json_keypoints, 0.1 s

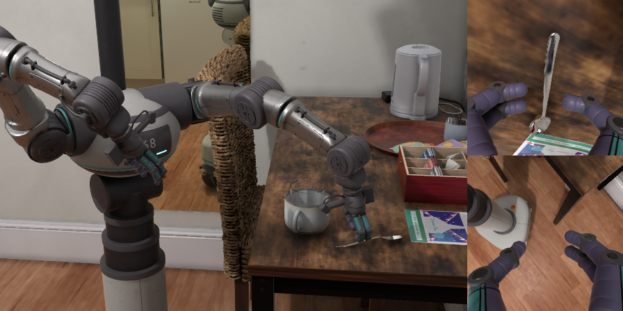R 300 -101 190, -5 50 -86, 98 19 6, 32, tips 0 -22 97, 8 22 96, -8 22 97. L 472 249 24, 4 17 -98, -91 41 4, 26, tips 0 18 83, 8 -18 85, -8 -19 84. Camera 1194 -589 600, -75 56 -35, 61 80 -2
{"right": {"points": [305.4, -161.4, 293.3, 274.2, -105.8, 188.3, 325.6, -95.9, 191.3], "thumb": [0.0, -22.2, 96.5], "index": [7.6, 21.6, 96.3], "middle": [-7.6, 21.5, 96.7]}, "left": {"points": [467.4, 228.2, 142.3, 451.1, 258.1, 25.1, 492.5, 239.2, 23.3], "thumb": [0.0, 18.4, 83.5], "index": [7.6, -18.4, 84.5], "middle": [-7.6, -18.6, 84.4]}}

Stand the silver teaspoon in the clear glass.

{"right": {"points": [305.4, -161.5, 293.3, 274.1, -105.9, 188.3, 325.7, -96.0, 191.3], "middle": [-7.6, 21.4, 96.7]}, "left": {"points": [466.5, 231.0, 141.3, 451.5, 258.4, 23.5, 490.0, 240.0, 22.1], "thumb": [0.0, 17.4, 83.5], "index": [7.6, -15.6, 84.7], "middle": [-7.6, -15.4, 84.9]}}
